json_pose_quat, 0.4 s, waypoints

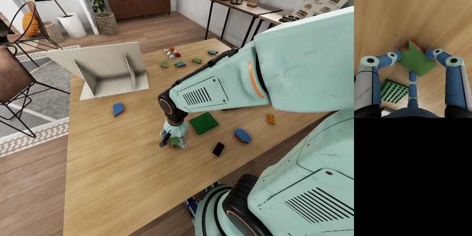R 292 75 25, 0 -1 -100, 100 8 0, 54, tips 0 -34 146, 32 18 146, -30 17 146. Base. Head -26 54. Camera 74 178 522, 52 -26 -81, -44 -90 0
{"arm": {"position": [0.292, 0.075, 0.025], "rotation": [0.003, 0.678, 0.735, -0.003], "gripper": 0.054, "thumb": [0.000, -0.034, 0.146], "index": [0.032, 0.018, 0.146], "middle": [-0.030, 0.017, 0.146]}, "base": [0.000, 0.000, 0.000], "head": [-0.457, 0.951]}

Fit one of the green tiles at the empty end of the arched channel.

{"arm": {"position": [0.317, 0.039, 0.089], "rotation": [0.039, 0.771, 0.634, 0.046], "gripper": 0.039, "thumb": [0.000, -0.023, 0.142], "index": [0.014, 0.008, 0.140], "middle": [-0.015, 0.012, 0.142]}}
